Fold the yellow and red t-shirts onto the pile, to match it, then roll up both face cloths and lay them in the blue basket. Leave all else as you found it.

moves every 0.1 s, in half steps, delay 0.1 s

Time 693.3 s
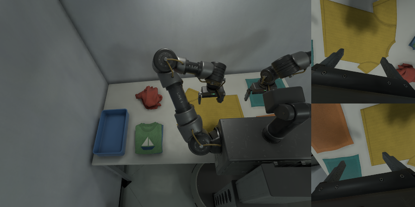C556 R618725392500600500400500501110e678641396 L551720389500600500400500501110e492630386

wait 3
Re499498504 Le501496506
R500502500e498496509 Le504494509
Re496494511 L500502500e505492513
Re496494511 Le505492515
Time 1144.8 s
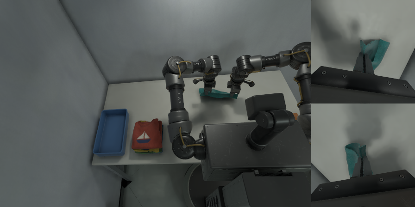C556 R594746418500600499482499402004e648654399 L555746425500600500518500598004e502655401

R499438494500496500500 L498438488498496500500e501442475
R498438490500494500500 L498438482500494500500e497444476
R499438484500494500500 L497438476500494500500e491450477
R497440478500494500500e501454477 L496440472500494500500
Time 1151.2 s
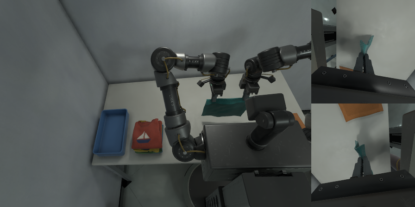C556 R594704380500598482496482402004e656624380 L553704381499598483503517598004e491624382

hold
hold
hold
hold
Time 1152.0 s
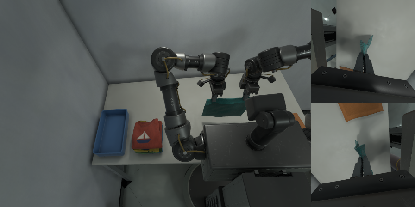C556 R594704380500598482496482402004e656624380 L553704381499598483503517598004e491624382

hold
hold
hold
hold
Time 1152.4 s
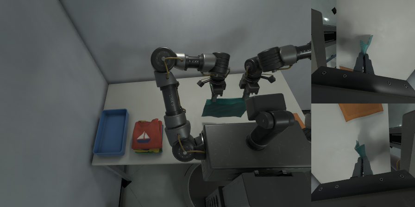C556 R594704380500598482496482402004e656624380 L553704381499598483503517598004e491624382

hold
hold
hold
hold
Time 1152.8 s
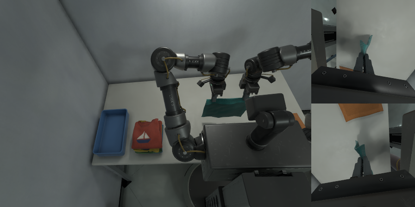C556 R594704380500598482496482402004e656624380 L553704381499598483503517598004e491624382

hold
hold
hold
hold
hold
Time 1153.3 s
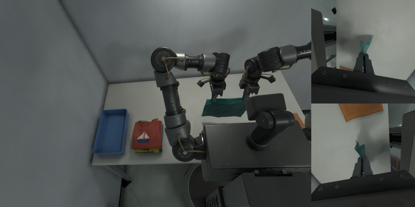C556 R594704380500598482496482402004e656624380 L553704381499598483503517598004e491624382

hold
hold
R500510500494498501500 L500508500494498499500
R500520502490498502500 L500520502492498500500
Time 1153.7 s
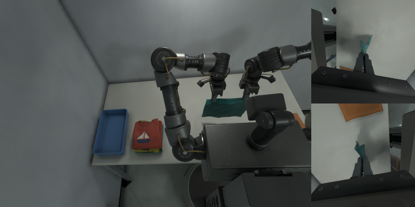C556 R594704380500598482497482402004e656624380 L553704381499598483503517598004e491624382

R499528506490498502500 L499528506490498500500
R500528510490500502500 L500530510490500500500
R501530516 L501530514
R501532522 L500532520
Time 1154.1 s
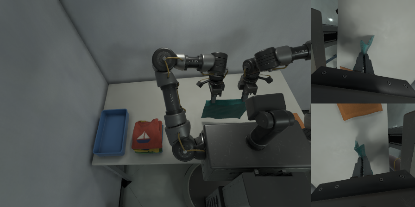C556 R593710381498597476497476403004e656629384 L553710383499597476503524597004e491629386

R500534531 L500534531
R502534538 L500534539
R503536542 L501536543
R501536545 L501536545
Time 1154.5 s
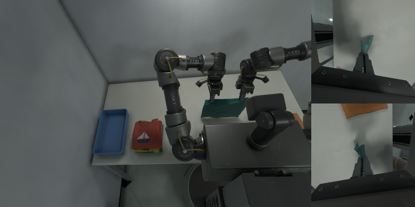C556 R594716387498597475497475403004e655633387 L553716388499597476503524597004e493633389

R501536545 L501536545
R501536543502500500500e482514512 L501536543e517518513
R501538543e482516512 L501538545502500500500e517518511
R501538545504500499500 L501538545504500499500
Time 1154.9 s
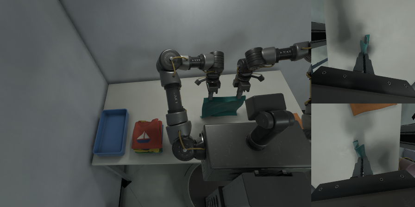C556 R594724397499597476497476403004e652638391 L554724398499597476503524597004e496638393

R502538547 L501538545
R502538549504498499500 L502538547
R502538549 L502538549502500500500
R501536545504500499500 L502538547504500501500
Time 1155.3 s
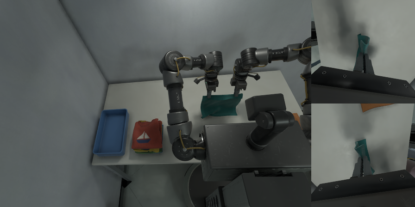C556 R594732406499597478498478403004e649642393 L554732407500597477503523597004e500642395

R503536544504500501500 L501536545506500501500
R501534543506500501500 L501534543506500501500
R503534542508500500500 L501532543508500498500
R501534545508500500500 L501534545508500498500
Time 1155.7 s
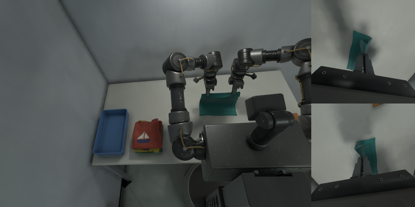C556 R594739415499598481498481402004e646647396 L554739416499598481503519598004e504647398

R501534545508500500500 L501534545508500500500
R501532543508500498500 L503532542508498500500
R502532538508500498500 L502532538508498500500
R502530536510500500500 L500530537510500500500
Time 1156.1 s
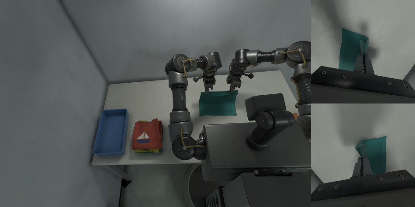C556 R595746423499599485497485401004e643652398 L555745425500599486502514599004e507652400

R500530539516500501500 L500530537516500499500e503514505
R502530538523500501500 L502530538524500497500e495508503
R502530536527500502500 L502530538528500496500
R501528535529500502500e511508502 L501530535528500496500
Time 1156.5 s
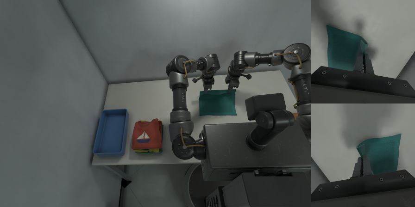C556 R595752431499600497497497400004e641656400 L555752432501600498503502600004e508655401

R500526531529500500500 L500526529528500498500
R499522523531500500500 L501522522528500498500
R501518514531498502500 L501516514532500497500
R501512506533498503500 L501512506534500495500
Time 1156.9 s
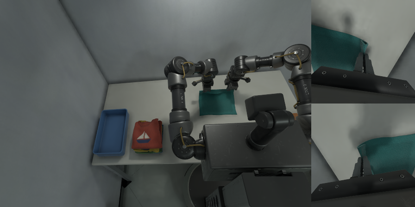C556 R595757437498599516497516401004e643657400 L555757438502599516503484599004e505658402

R502508500535498503500 L500508500534502495500
R499506496535500503500 L500506498534502495500
R499506496535500503500 L499506494536502495500
R501506494535498501500e490502502 L498506492536500495500
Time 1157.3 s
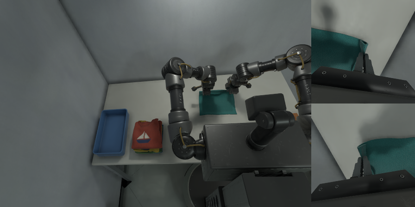C556 R595759437496592538498538408004e647658400 L555758438506592538503462592004e502659402

R500504492535498501500 L500504492534502497500
R500504490535498501500 L500504492534502497500e523508503
R499504488533498501500e479528508 L498504488534502497500e529512504
R501504487533498501500e476540511 L499504486534502497500e528526506
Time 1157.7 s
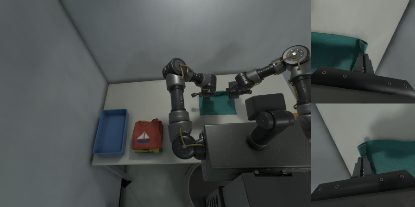C556 R595760435495581558498558419004e644660401 L555760436509581558502442581004e503661403

R501502485533500501500e459538511 L499502486532502497500e531544510
R499502486533498499500 L499502486530502498500
R498500490522498499500 L500500490520500498500
L501500494510500500500
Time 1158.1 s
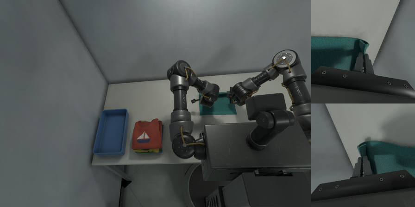C556 R595760432493567574499574433004e637666403 L555760433511567573502426568004e508667404

hold
hold
L498500502
hold
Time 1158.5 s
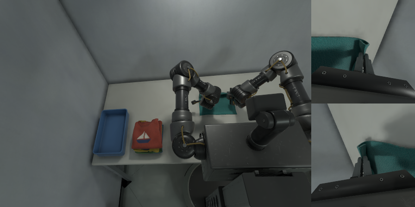C556 R595760432493566575499575434004e634667403 L555760433511566575502425566004e512668404

R500498500
hold
R500500500 L500500500502500500500
R500504500502500500500 L500504498
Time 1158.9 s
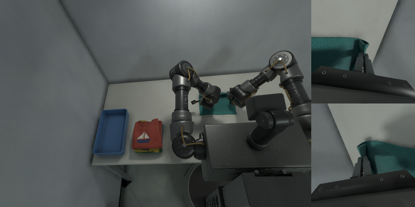C556 R595760432493566575499575434004e634667403 L555760433511566574502425566004e511668404

R500510498504502499500 L500510498504500499500
R500512498 L500512498
R499512496504502501500 L500512498504500499500
R499510494504500501500 L499510494504500501500
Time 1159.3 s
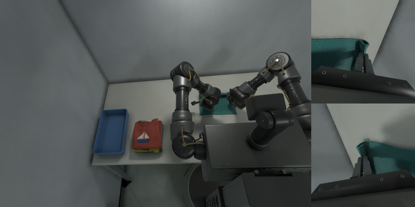C556 R595762432494565576498576435004e632669403 L555762433511565576501424565004e513670405

R500510490 L500510490504500501500
R499506488504500499500e465504497 L499508486
R501506485e456498495 L499506486504500499500
R499504484e454496493 L499504486
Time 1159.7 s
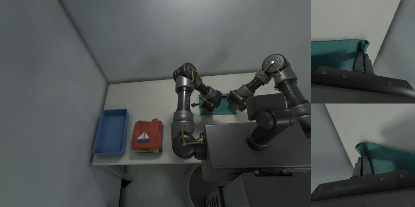C556 R595764430493563577498577436004e628671403 L555764431511563577502423563004e516672405

R499504484e458492493 L499504486
R501504484502500500500e460498492 L499504484e526498497
R501504485 L501502484e531492493
R500502490 L500500490e525492495
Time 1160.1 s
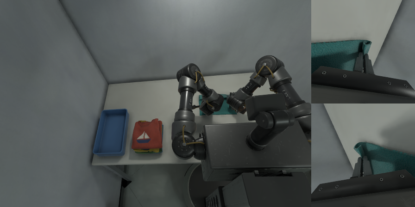C556 R595765426493563578498578437004e619670402 L554765427512562577502422563004e521673404

L499500496
hold
hold
hold
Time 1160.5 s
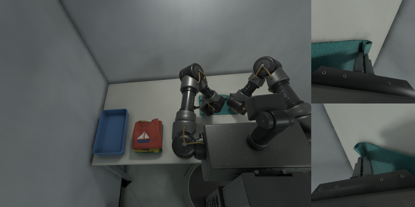C556 R595765425494563578498578437004e617671401 L554765427511562577502422562004e524673404

R500498500500500500510 L502498500498500500510
hold
R500498498 L502498498
R499498496 L502498498500500500503
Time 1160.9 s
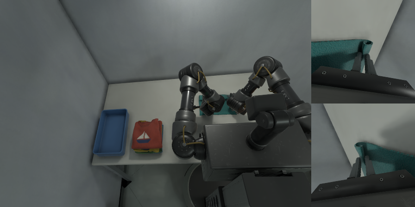C556 R595765425494563578498578437014e617671401 L555765427511563577502423563014e524672404

R500498492 L501498494
R499498488498500500500 L500498492
R499498484e480490494 L500500490498500500500
R501496484496500499505e480482492 L500498490496500501504
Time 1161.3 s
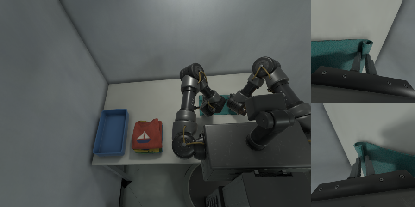C556 R595764424493563577498577437014e615671401 L555764425511563577502423563015e525672403

R501492487487502499500 L498492492490498502500
R501486494480502500508 L497486495482498502503
R502482498476502501500 L499482496476498501500
R500480498473500499500 L502480498474500501500
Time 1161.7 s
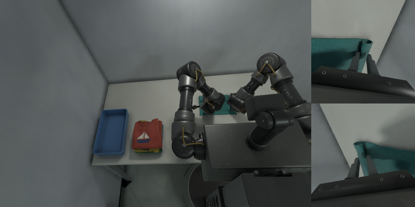C556 R595763421494570571497571430022e619665401 L554763424510569571502428570022e521669403

R498482498469500498500 L500482500470500502500
R498486500467500499504 L500486502466500503504
R499490506465502499500 L501490506464498504500
R501492514463502498500 L503492514464498505500e462478494
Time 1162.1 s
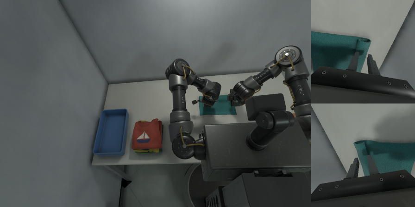C556 R595759421496583555498555417026e636659401 L554760424508583555503445583026e507663403

R502492518463502498500 L502492518464498505500
R500494518465502497504e525488495 L500494518464498504504
R500496518465502499500 L500494518464498504500
R500498518465502497500 L500498518464498504500
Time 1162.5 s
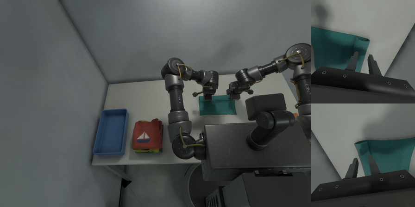C556 R595758425498594533497533406030e645656400 L555758427504594533503467594030e501660402

R501500516463500498500 L501500516464500505500
R501502514463500500500 L501502516464500504500
R501504514463500500500 L501504514462500504500
R501506514463500500500 L499506515462500504500
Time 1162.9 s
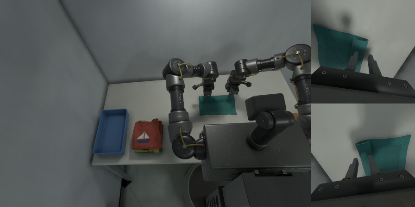C556 R595758428499600509497509400030e645657400 L555758431502600509503491600030e502661403

R501506516463500498500 L501508514462500504500
R501506514465500499500 L501506514466500503500
R500504508477500499500 L502504508478500503500
hold
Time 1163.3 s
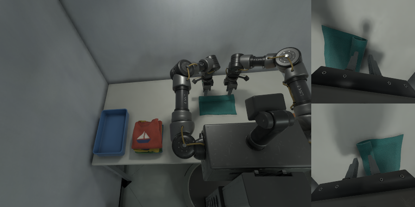C556 R595759431500599484497484401030e637662402 L555760434499599484503516599030e512666404

hold
R500498498
hold
R499502496502500502510 L501502496502500500512
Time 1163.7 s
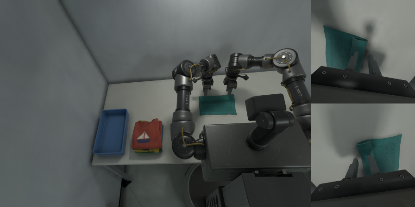C556 R595759431500598483497483402030e635663402 L555759434499598483503517598030e515667404

R499506486506500501500 L500506482506500499500
R499510478510500500516 L498510472510500498523
R499512476510500500500 L498512470512500498500
R498514480510500500510 L499512478510498500511e473494499
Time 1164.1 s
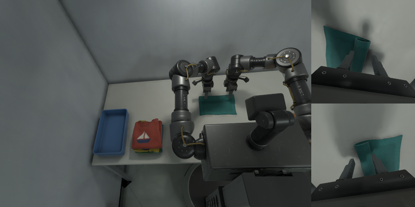C556 R595761429500599486497486401051e638663402 L555761431500599486503514599053e511666404

R499514486510500500500 L501514484510498500500
R500514492508500500500 L502514491508500500500
R501516496 L501516494
R500518498502500502500e496504501 L499518496502500500500
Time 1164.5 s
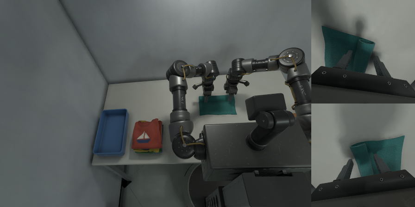C556 R595764426500600493497493400061e641664402 L555764427500600494503506600064e507666404

R500520498502500500500e494506501 L498520498
R500518498502500500497 L500518498502500500497
R500514500 L500512500502500500497
R500508502502500500492 L500508502
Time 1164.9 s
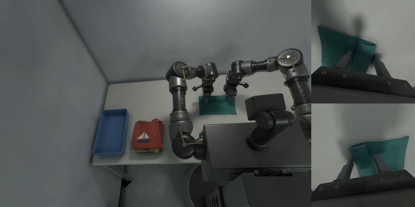C556 R595767426500600494497494400060e641665402 L555767427500600495503505600061e506669405

R501504504500500500500 L501504504500500500495
R499502504500500500495 L501502504500500500490
R499500504498500500500 L501500504498500500500
R499500504498500500495 L499500506498500500494
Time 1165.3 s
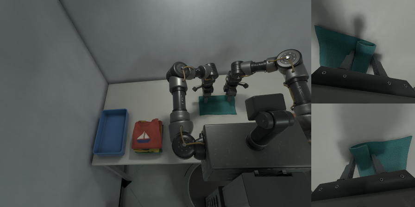C556 R595768427500600495497495400048e640666403 L555768428500600495503505600051e507670405

R501498506 L499498506
R501500506500500500495 L499500506498500500495
R501498506
R499500506498500500494 L501500504498500500494
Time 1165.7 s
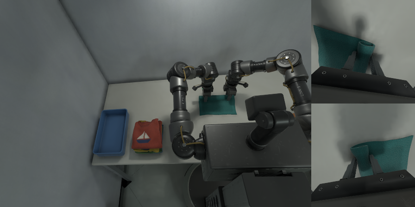C556 R595768428500600494497494400038e640667403 L555768429500600493503507600040e508670405

L501498506
R501500504498500500495 L501500506500500498494
R501500506 L499500506
R501500506498500500495 L499500504498500500494
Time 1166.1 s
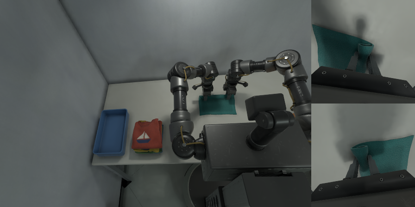C556 R595768429499600492497492400028e639667403 L555768430501600493503507600028e508670405

R499500506 L499500506
R501500504498500500497 L501500504
R500500502
hold
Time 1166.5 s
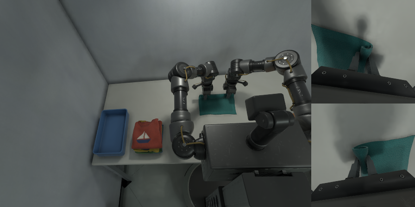C556 R595768430499600491497491400020e639667403 L555768431500600492503508600022e509670405

hold
R500498500512500499500 L500498500510500498497
R500496500524500499497 L500496500522500497506
R500494500531502500508 L500494498530500498500
R500494498531500500497 L500492498530500498507
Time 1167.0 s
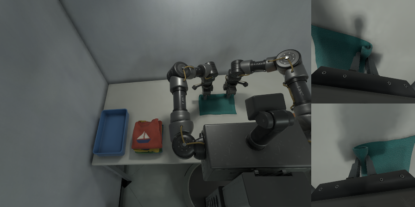C556 R595768430500600499497499400017e640666403 L555768431501600498503502600018e507670405

R500494498531500502500 L500494500530502496500
R500496500531500502500 L500496500530502496508
R500496500531500502497 L500496498530500496500e491490498
R500496498531500502500 L500496498530500496507
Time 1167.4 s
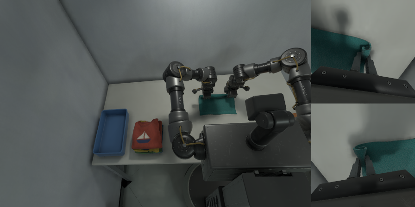C556 R595767430499598520497520402015e644664402 L555767431503598519503481598014e501668404

R500494498529498502500e498492498 L500496498530502496500
R500496498527498502497 L500496498528502496507
R500496498527498502500 L500496498528500496500
R500498498527498502497 L500498498528500496506
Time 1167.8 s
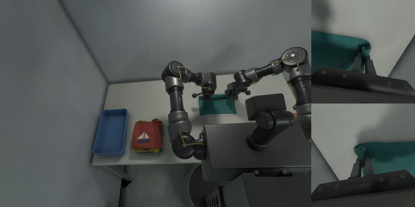C556 R595766429497592539497539408011e644663402 L555766430506592539503461592011e501667404

R500498498527498502500 L502498498526502497500
R502498498527498501497 L502498498526502497504
R502498498527500501500e477518505 L500498498526502497500
R502498498527500501500e477530507 L498498498526502499500
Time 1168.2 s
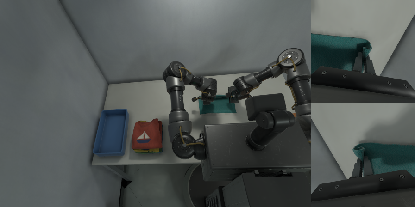C556 R595765429495583555497555417007e641665402 L555765430509583554502445584008e502668404

R500500498525500501500 L498498498526500499500
R502498498527498501500 L500498498526500499500
R502498498527498501500 L500498498526500499500e557516500
R499498496524498499500 L499498496524502499500
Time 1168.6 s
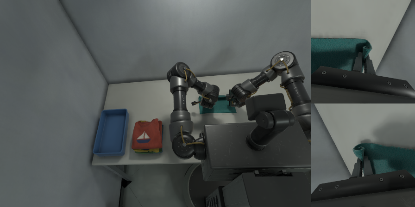C556 R595765429494572569497569427006e635670403 L555765430510573568502431573008e509671405

R500498498516500499500 L500498498516502499500
hold
hold
L500500500
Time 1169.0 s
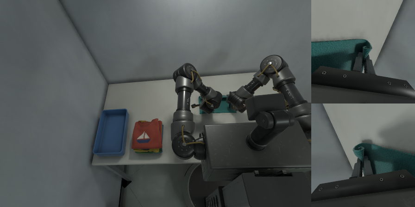C556 R594765428494564577498577436006e626672403 L555765429512564576502424565008e516673405

hold
R500498502500500500505 L500498502500500500510
R501498506498500500500 L501498504498500500504
R502496508496500501512 L499496506496498501511
